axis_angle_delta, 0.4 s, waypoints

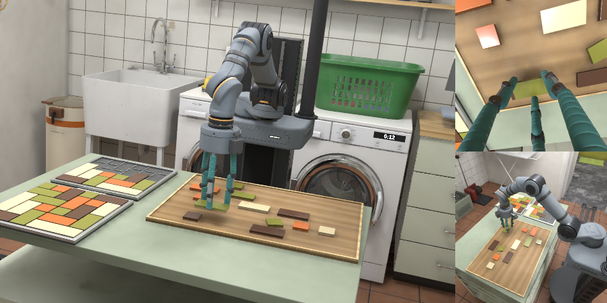R 625 58 59, 1 0 -100, -54 84 -1, 58. Camera 1891 456 573, -92 -27 -27, -31 95 9

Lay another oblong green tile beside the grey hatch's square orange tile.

position: -6.3 -13.8 0.6; rotation: 0.10 0.33 -0.94 1.0; gripper: 4.9
